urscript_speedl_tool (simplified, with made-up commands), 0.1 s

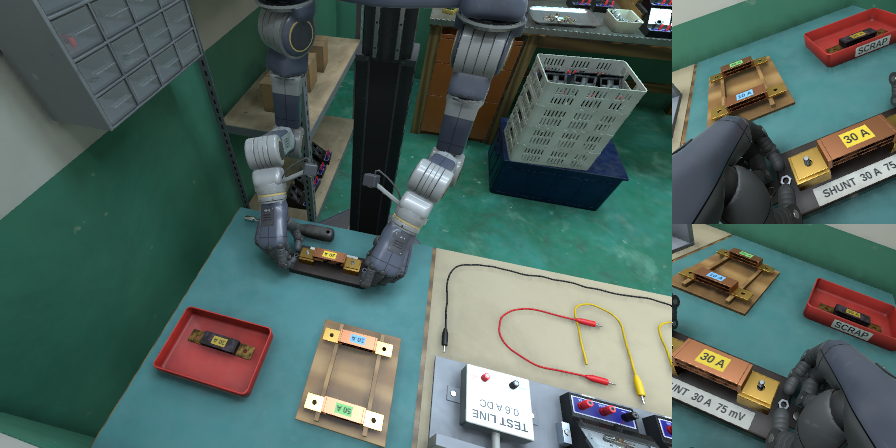R -90 619 423, 36 93 -9, -26 0 -97, 6, tips 18 32 107, 18 62 108, 6 43 74, -10 40 66, -22 39 59. L 58 618 383, -36 93 10, 26 0 97, 6, tips 17 -32 107, 18 -62 108, 6 -44 74, -10 -40 66, -22 -39 59. Base. Camera 633, 0 77 64, 100 0 0

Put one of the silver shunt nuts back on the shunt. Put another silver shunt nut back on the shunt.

right: speedl(in_tool([0.000, 0.000, 0.000, 0.00, 0.00, 0.00]), a=5)
right: rq_move(238)
right: set_thumb([0.000, 0.000, 0.000])
right: set_index([0.000, 0.000, 0.000])
right: set_middle([0.000, 0.000, 0.000])
right: set_ring([0.000, 0.000, 0.000])
right: set_little([0.000, 0.000, 0.000])
left: speedl(in_tool([0.000, 0.000, 0.000, 0.00, 0.00, 0.00]), a=5)
left: rq_move(239)
left: set_thumb([0.000, 0.000, 0.000])
left: set_index([0.000, 0.000, 0.000])
left: set_middle([0.000, 0.000, 0.000])
left: set_ring([0.000, 0.000, 0.000])
left: set_little([0.000, 0.000, 0.000])
set_base([0.000, 0.000, 0.00])
